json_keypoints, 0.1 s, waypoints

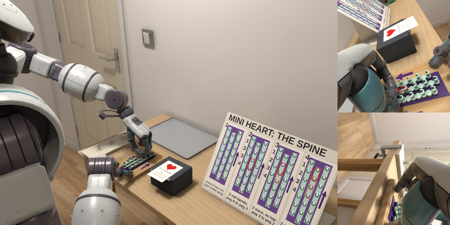R 463 191 29, 76 21 -62, -21 98 7, 43, tips 13 15 151, 21 103 153, 8 55 93. L 571 218 44, -3 -8 -100, -41 91 -6, 0, tips 24 -49 133, 28 -63 135, 9 -56 79. Camera 20 -893 832, 48 76 -44, 83 -55 -5
{"right": {"points": [371.7, 166.1, 103.4, 469.3, 160.0, 26.9, 456.0, 221.9, 31.4], "thumb": [13.0, 15.0, 150.8], "index": [21.5, 103.1, 153.2], "middle": [8.3, 54.5, 93.2]}, "left": {"points": [574.8, 227.1, 163.4, 567.2, 226.7, 43.3, 575.5, 208.6, 44.5], "thumb": [23.9, -49.1, 133.4], "index": [28.1, -62.6, 135.0], "middle": [8.8, -55.8, 78.6]}}

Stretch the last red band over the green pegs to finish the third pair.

{"right": {"points": [374.4, 166.9, 90.5, 470.4, 159.8, 12.5, 457.5, 220.0, 15.4], "thumb": [24.1, 15.2, 152.2], "index": [26.7, 99.1, 153.9], "middle": [8.7, 54.5, 93.2]}, "left": {"points": [576.9, 238.3, 162.5, 568.3, 237.7, 42.4, 577.8, 220.1, 43.5], "thumb": [26.8, -66.6, 123.5], "index": [32.0, -46.2, 124.1], "middle": [8.8, -55.8, 78.5]}}
